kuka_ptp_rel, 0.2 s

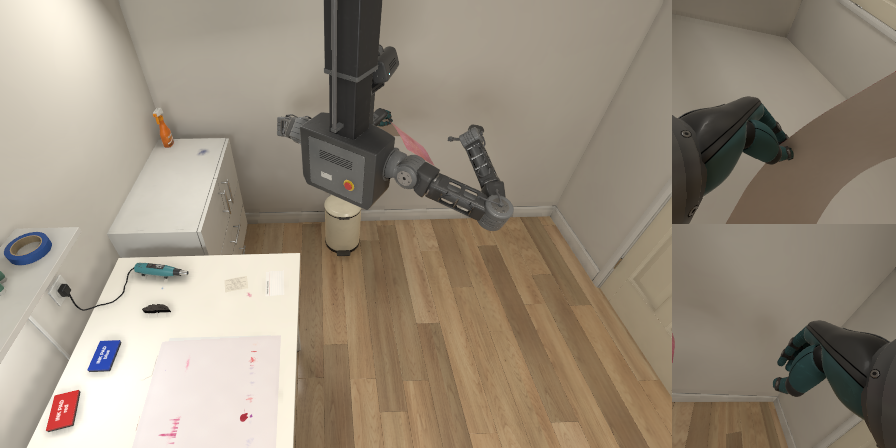R joints -3 79 13 134 46 -52 44, 520 -320 352, 48 5 -88, 87 13 48, 20, tips 15 29 124, 21 64 125, 4 64 125, -12 65 122. L joints 48 54 -69 138 152 62 -100, 516 89 332, 83 -18 -52, -49 20 -85, 0, tips 15 -37 125, 20 -49 125, 5 -51 127, -12 -47 122. Torso joints 323. Base. Camera -1070 -674 1290, 59 41 -69, 57 -82 0

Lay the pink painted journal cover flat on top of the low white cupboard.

R: PTP_REL {A1 0.49, A2 0.42, A3 -0.73, A4 0.04, A5 -0.27, A6 0.21, A7 0.66}
L: PTP_REL {A1 0.02, A2 0.31, A3 0.09, A4 0.04, A5 0.10, A6 -0.21, A7 0.08}
SET_base({forward 5.0, left -7.8, turn_left 7.31})
